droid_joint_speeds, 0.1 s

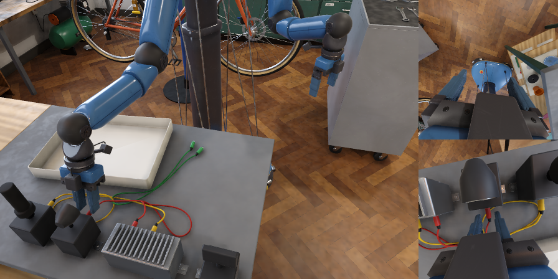R joints 64 28 65 4 -75 -12, 349 -742 932, 19 -25 -95, -80 -60 0, 30. L joints -15 6 108 0 -113 15, 447 114 982, 0 0 -100, 0 -100 0, 94. Torso joints 806. Base. Camera 914 -737 1573, -59 43 -68, 61 79 -4

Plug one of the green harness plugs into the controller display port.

[0.02, -0.28, 0.77, 0.24, -0.61, -0.74, 0.68, -0.01, 0.01, -0.01, 0.00, 0.00, 0.01, 0.00, 0.000, 0.000, 0.000, 0.00]
